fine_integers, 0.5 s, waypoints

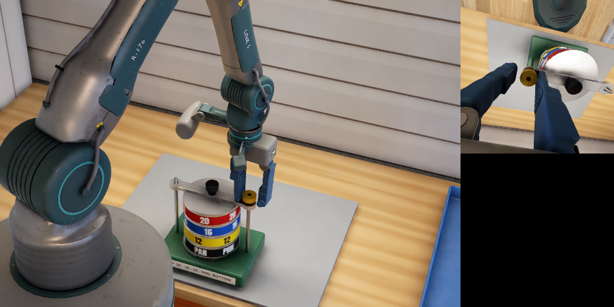R 373 -279 206, 0 1 -100, 41 91 0, 37. Base. Camera -833 -267 1203, 80 1 -60, 3 -100 2
37285,-27874,20637,-6636,-30661,-66,3697,0,0,0

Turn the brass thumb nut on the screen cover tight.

35691,-28119,20637,11064,-29394,-118,3751,13,30,7
